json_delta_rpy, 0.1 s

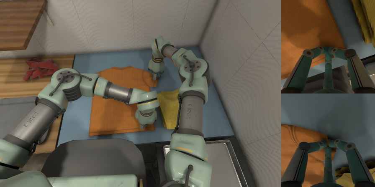R 642 -253 13, 0 0 -100, -69 -72 0, 2, tips 0 -9 144, 7 5 143, -7 5 143. L 349 -178 21, 1 0 -100, 5 -100 0, 0, tips 0 7 144, 5 -2 143, -5 -2 143. Base. Camera 93 -147 729, 52 -1 -86, -3 -100 0

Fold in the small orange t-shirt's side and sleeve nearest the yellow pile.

{"right": {"grip": 0.17}, "left": {"position": {"x": -0.1, "y": 0.1, "z": 1.8}, "grip": 0.21}}
